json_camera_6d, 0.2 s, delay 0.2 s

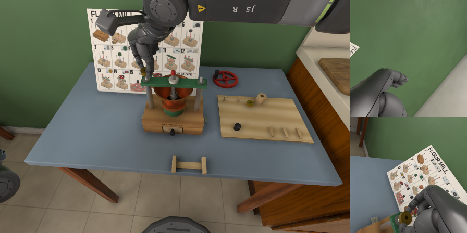R -82 -129 452, 0 62 79, -59 -64 50, 12, tips 15 27 124, 15 63 125, 7 45 63, -10 43 56, -22 42 50. L -421 -54 260, -1 -62 -79, 20 77 -61, 96, tips 15 11 123, 21 -104 125, 4 -105 125, -12 -105 122, -28 -103 103. Base. Head 4 45. Camera 1291, -1 -62 -79
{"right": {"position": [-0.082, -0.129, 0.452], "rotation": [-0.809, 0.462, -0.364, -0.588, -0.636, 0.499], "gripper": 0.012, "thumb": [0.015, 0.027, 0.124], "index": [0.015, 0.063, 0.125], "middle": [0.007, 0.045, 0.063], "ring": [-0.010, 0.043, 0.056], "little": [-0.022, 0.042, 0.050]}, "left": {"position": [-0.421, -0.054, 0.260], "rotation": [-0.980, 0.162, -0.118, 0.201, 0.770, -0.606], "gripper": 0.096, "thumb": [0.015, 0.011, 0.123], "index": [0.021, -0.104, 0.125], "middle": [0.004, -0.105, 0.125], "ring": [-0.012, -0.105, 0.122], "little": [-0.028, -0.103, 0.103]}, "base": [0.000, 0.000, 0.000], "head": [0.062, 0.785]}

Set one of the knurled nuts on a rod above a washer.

{"right": {"position": [-0.082, -0.123, 0.459], "rotation": [-0.809, 0.462, -0.364, -0.588, -0.636, 0.500], "gripper": 0.000, "thumb": [0.018, 0.043, 0.119], "index": [0.017, 0.048, 0.120], "middle": [0.007, 0.045, 0.062], "ring": [-0.011, 0.043, 0.056], "little": [-0.022, 0.042, 0.050]}, "left": {"position": [-0.422, -0.054, 0.260], "rotation": [-0.980, 0.163, -0.118, 0.201, 0.771, -0.605], "gripper": 0.096, "thumb": [0.015, 0.011, 0.124], "index": [0.021, -0.104, 0.124], "middle": [0.004, -0.105, 0.125], "ring": [-0.012, -0.105, 0.122], "little": [-0.028, -0.103, 0.104]}, "base": [0.000, 0.000, 0.000], "head": [0.062, 0.785]}
